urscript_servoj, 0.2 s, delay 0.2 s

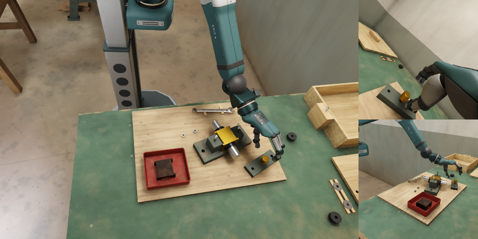R joints 60 58 83 -27 0, 450 -650 95, 24 -42 -87, 43 -76 49, 62, tips 15 8 125, 21 86 125, 4 85 125. Torso joints 694. Base. Camera 114 -972 725, 7 57 -82, 100 -3 7
servoj([1.0509, 1.0129, 1.4539, -0.4777, 0.0006])
rq_move(90)
set_thumb([0.015, 0.008, 0.125])
set_index([0.021, 0.086, 0.125])
set_middle([0.004, 0.085, 0.125])
set_torso([0.694])
set_base([0.000, 0.000, 0.0000])

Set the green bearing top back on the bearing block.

servoj([1.0509, 1.0249, 1.3784, -0.3077, -0.0027])
set_base([0.000, 0.000, -0.0001])
